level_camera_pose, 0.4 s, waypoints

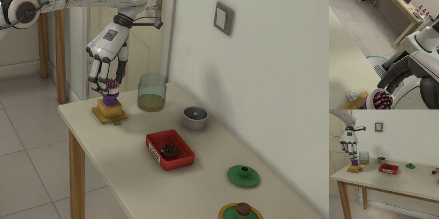R -104 831 1432, 1 100 -1, -57 0 -82, 57, tips 20 26 176, 34 104 178, 9 105 177, -14 61 79, -31 60 72. Camera 1751, 5 54 84, 100 -9 0
R474708608501600499443500418057t500500500i500500500m500500500r500500500l500500500

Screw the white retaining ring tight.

R474708608499600500441500420065t501497500i500505500m500503500r500499502l500499502
